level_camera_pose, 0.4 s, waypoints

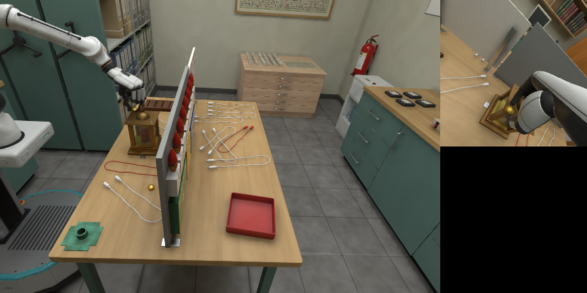R -374 560 1096, 1 100 -9, 100 -1 1, 14, tips 21 41 177, 22 89 178, 9 63 99, -14 59 89, -31 58 80. Base. Camera 753, 3 57 82, 100 -6 0
R407640524501600491600499501014t500500500i500500500m500500500r500500500l500500500 B500500500

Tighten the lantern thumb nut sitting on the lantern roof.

R407640524501600491600499501005t481508500i519494500l500500499
